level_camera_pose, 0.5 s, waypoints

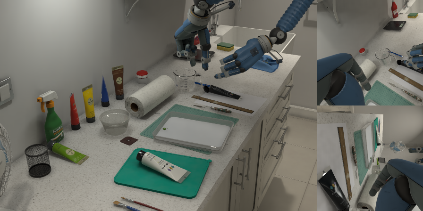R 292 813 1935, -75 54 39, -47 -1 -88, 36, tips 27 32 197, 26 119 200, 11 70 119, -18 65 106. L 151 655 1669, 15 98 -9, 51 -15 -85, 38, tips 26 -31 198, 27 -119 200, 11 -70 120, -19 -65 107. Camera 938, -1 45 89, 100 2 0
R573703734425554539453499412036t500500500i500500500m500500500r500500500 L538664667515598491551485415038t500500500i500500500m500500500r500500500

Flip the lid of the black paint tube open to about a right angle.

R575699733425554540453500412036t500499500i500499500 L538664668515598491551485415037m499500500r500500499
